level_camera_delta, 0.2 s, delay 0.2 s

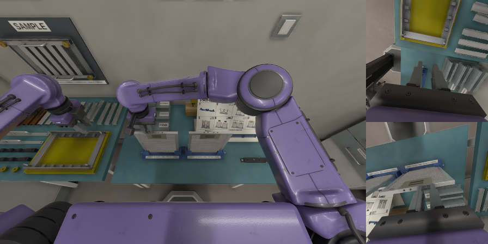R -153 463 283, 0 100 0, -100 0 0, 18. L -414 440 280, 0 100 0, 0 0 100, 26. Base. Head 0 55. Camera 1451, 0 82 57, 100 0 0

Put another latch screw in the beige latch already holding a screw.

R500491500500500500505 L500500500 B500500500 E500500
